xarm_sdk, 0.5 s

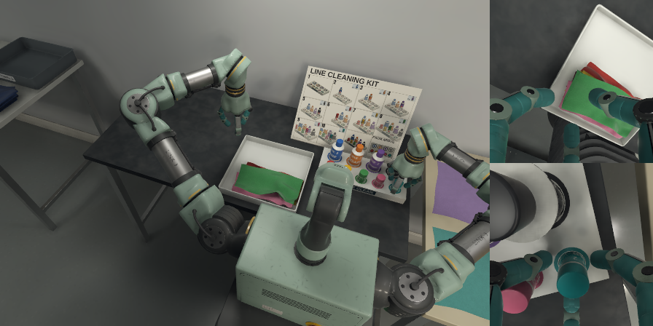R 516 -250 57, 5 -3 -100, -73 -68 -1, 46, tips 0 -31 146, 27 15 146, -27 16 147. L 431 329 226, 7 3 -100, 86 -51 4, 42, tips 0 29 147, 25 -14 146, -25 -14 147. Base. Camera -291 33 946, 61 22 -76, 35 -94 0
right.set_servo_cartesian([516.3, -249.8, 56.6, -179.3, -3.1, -47.3])
right.set_gripper_position(273)
right.move_thumb(0.0, -30.8, 146.4)
right.move_index(26.7, 15.3, 146.3)
right.move_middle(-26.6, 15.7, 146.6)
left.set_servo_cartesian([430.8, 329.0, 226.2, 177.5, -3.3, 59.5])
left.set_gripper_position(248)
left.move_thumb(0.0, 29.1, 146.8)
left.move_index(24.7, -14.0, 146.1)
left.move_middle(-25.1, -14.1, 146.9)
base.move(0.0, 0.0, 0.0)

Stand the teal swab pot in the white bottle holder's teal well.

right.set_servo_cartesian([506.7, -251.4, 105.4, -179.3, -3.1, -47.3])
right.set_gripper_position(276)
right.move_thumb(0.0, -30.9, 146.4)
right.move_index(27.3, 15.9, 146.3)
right.move_middle(-26.4, 15.6, 146.6)
left.set_servo_cartesian([430.7, 329.0, 226.2, 177.5, -3.2, 59.5])
left.move_index(24.8, -14.2, 146.0)
left.move_middle(-25.1, -13.9, 146.9)
base.move(0.0, 0.1, 0.0)
